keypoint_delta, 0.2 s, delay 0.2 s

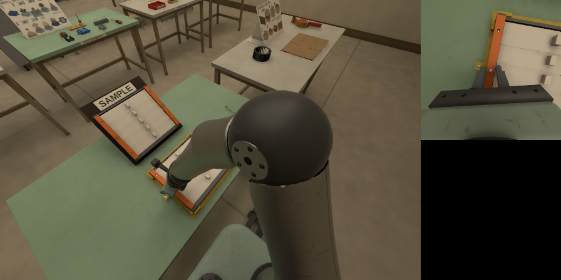R -163 658 246, -35 93 14, 39 1 92, 24. Base. Camera 713, 0 81 59, 100 0 0

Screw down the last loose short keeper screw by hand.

R470493511556516479556515479 B500500500
